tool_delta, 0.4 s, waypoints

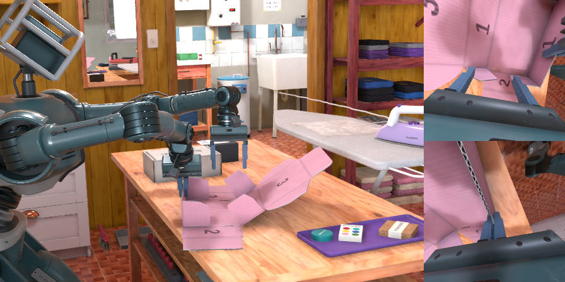R -96 517 1761, 0 93 37, -100 0 -1, 3. L 41 457 1838, -1 99 -14, -100 -1 -1, 82. Base. Camera 577, -1 20 98, 100 3 0

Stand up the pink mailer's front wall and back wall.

R516501495495500491498 L478482517502504492500 B500500500
